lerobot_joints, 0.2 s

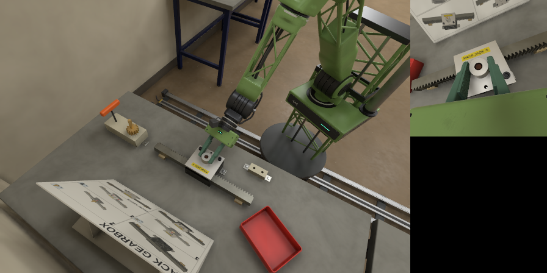R joints 1 32 127 154 36 11, 863 48 78, 79 25 -56, 30 -95 0, 35. Torso joints 537. Base. Camera 1104 368 763, -35 -48 -81, -84 55 4
{"j1.pos": 1.1, "j2.pos": 32.0, "j3.pos": 127.1, "j4.pos": 153.5, "j5.pos": 36.3, "j6.pos": 11.1, "grip.pos": 34, "t1.pos": 537.3, "forward.pos": 0.0, "left.pos": 0.0, "turn_left.pos": 0.0}

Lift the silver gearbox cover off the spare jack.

{"j1.pos": 1.0, "j2.pos": 30.3, "j3.pos": 126.5, "j4.pos": 152.2, "j5.pos": 34.4, "j6.pos": 12.8, "grip.pos": 24, "t1.pos": 537.5, "forward.pos": 0.1, "left.pos": -0.1, "turn_left.pos": 0.0}
